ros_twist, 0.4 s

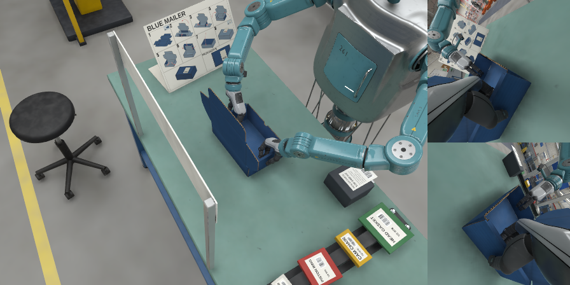R 531 -146 36, 33 -12 -94, -3 99 -14, 18, tips 16 32 123, 21 65 125, 4 64 124. L 513 91 41, 33 5 -94, 5 100 6, 3, tips 16 -37 123, 21 -56 125, 3 -54 124. Base. Camera 1007 574 1135, -27 -49 -83, -88 48 0

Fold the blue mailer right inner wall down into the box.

right_twist: {linear: {x: 0.001, y: -0.011, z: 0.002}, angular: {x: 0.08, y: 0.01, z: 0.04}}
right_gripper: {position: 0.000}
right_thumb: {thumb_x: -0.001, thumb_y: 0.014, thumb_z: -0.006}
right_index: {index_x: -0.002, index_y: -0.017, index_z: -0.007}
right_middle: {middle_x: 0.002, middle_y: -0.011, middle_z: -0.003}
left_twist: {linear: {x: 0.000, y: 0.000, z: 0.000}, angular: {x: 0.00, y: 0.00, z: 0.00}}
left_gripper: {position: 0.000}
left_thumb: {thumb_x: 0.000, thumb_y: 0.000, thumb_z: 0.000}
left_index: {index_x: 0.000, index_y: 0.000, index_z: 0.000}
left_middle: {middle_x: 0.000, middle_y: 0.000, middle_z: 0.000}
cmd_vel: {linear: {x: 0.000, y: 0.000}, angular: {z: 0.000}}
